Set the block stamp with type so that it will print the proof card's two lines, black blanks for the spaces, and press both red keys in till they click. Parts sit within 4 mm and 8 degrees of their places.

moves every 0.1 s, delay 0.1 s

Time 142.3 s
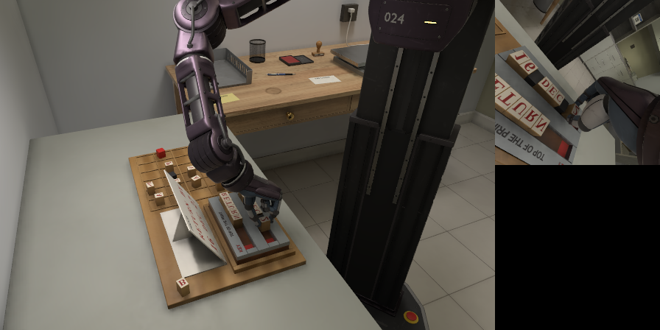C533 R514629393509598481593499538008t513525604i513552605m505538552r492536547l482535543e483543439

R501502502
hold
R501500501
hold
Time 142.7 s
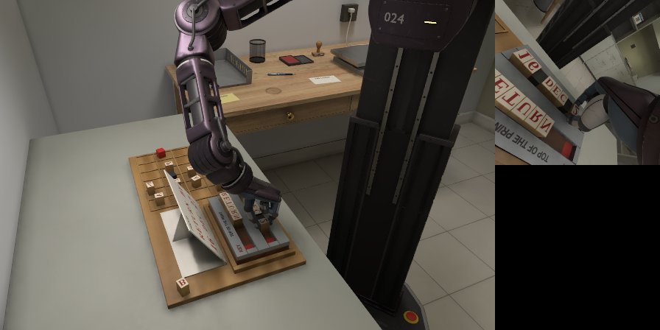C533 R514630394509598481593499538008t513525604i513552605m505538552r492536547l482535543e483543439

hold
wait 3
R501499501
hold
hold
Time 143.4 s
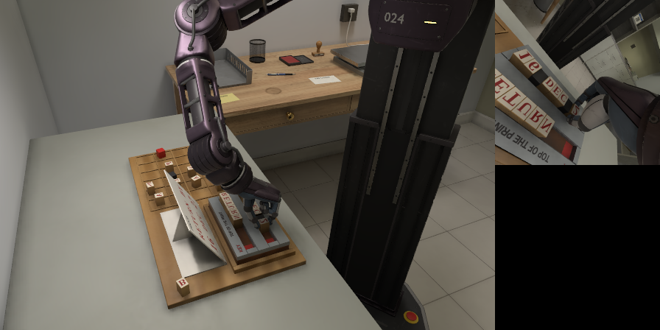C533 R514630394509598481593499538008t513525604i513552605m505538552r492536547l482535543e483543440

hold
R502500500t501513496i502488496
R502501500500500501500t500504499i500496499
Rt500499500i500501500
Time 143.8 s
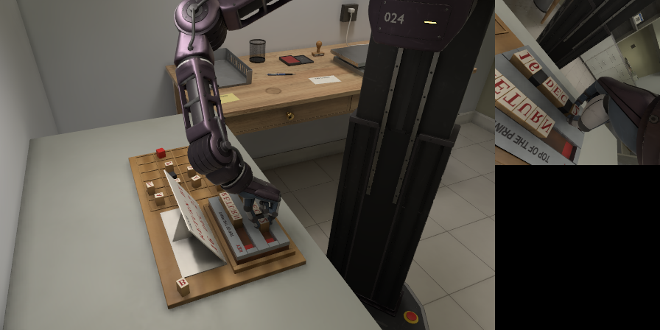C533 R514630394508598481593500538008t512524604i513552605m505538552r492536547l482535543e483543439

Rt500497500i500503500
R501498500t500497500i500504500
R501495500
R501487500i500503500m500500501r500500501l500500501
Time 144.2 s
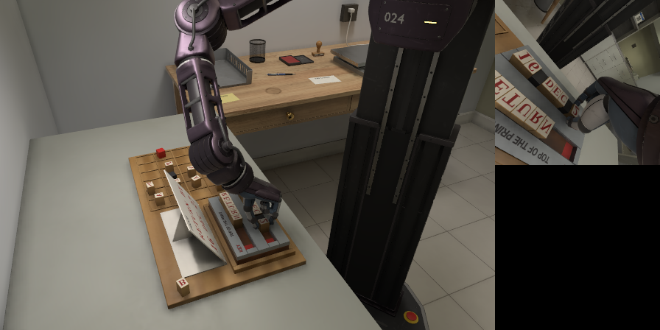C533 R514630394508598481593500538014t512521604i513556605m505538552r492536547l482535543e483543440

R500482501500501500500t500501500i500501500m500499504r500500503l500498502
R495484506500509500500m500498506r500499503l501497503
R489490512500518500500m500499506r500499505l500499503
R481495520500530500500m500500503l500500503
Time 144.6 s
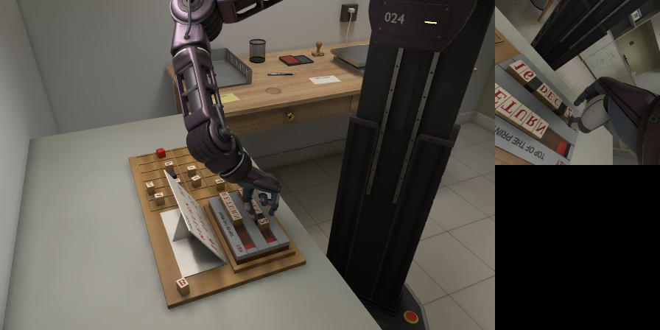C533 R512624396506598480596500528013t512522604i513557605m505536558r492535551l482533546e480539446

R475498525500540500500m500500502r500500503l500500502
R472500528500545500500m500500502r500499503l501499503
R471500528500546500500
R471499527500546500500m500500502
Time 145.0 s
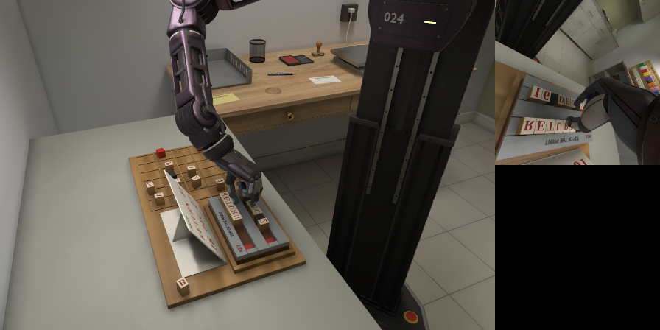C533 R501624406494598481596500472013t512522604i513557605m505536561r492534555l482532549e478535466

R471499527500546500500
R472500527500545501500
R471500527500546501500
R471499526499546501500
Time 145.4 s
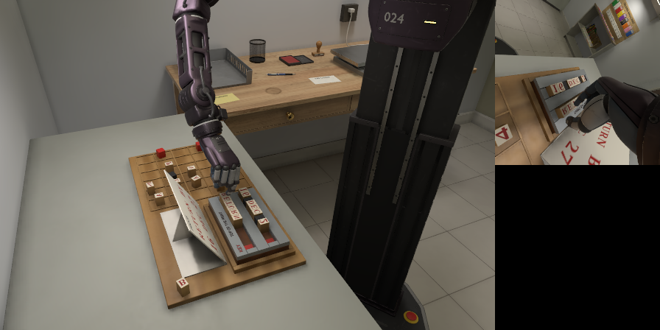C533 R489624417484598488561500421013t512522604i513557605m505536562r492533555l482532550e479529481

R470499525499546500500
R470499525500545500500
R470500525500545500500
R469499526501546501500
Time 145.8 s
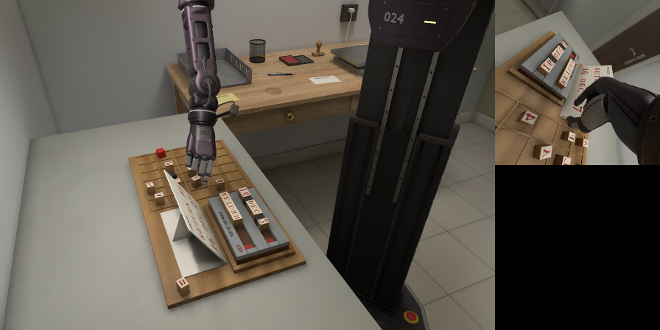C533 R477624428480598499504500400013t512522604i513557605m505536562r492533555l482532550e481524487

R469499526501546501500
R469499526501545501500
R470501525500545501500
R473504522500540501500
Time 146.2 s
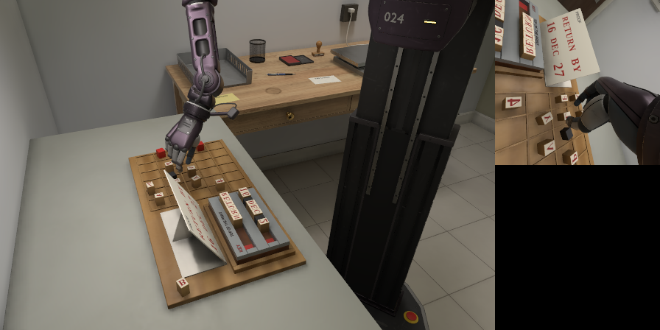C533 R464624439483598511445500416013t512522604i513557605m505536562r492533555l482532550e482523490

R477508518500534501500
R484507511500523501500
R491505506500513500500
R497501501500505500500
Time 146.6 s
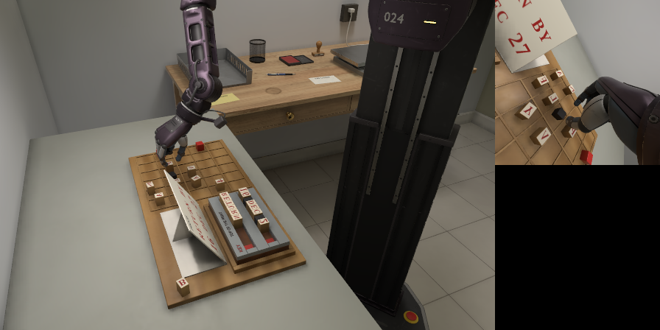C533 R458626445488598516420500440013t512522604i513557605m505536562r492533555l482532550e481525487

R500500500
hold
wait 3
R500500498
hold
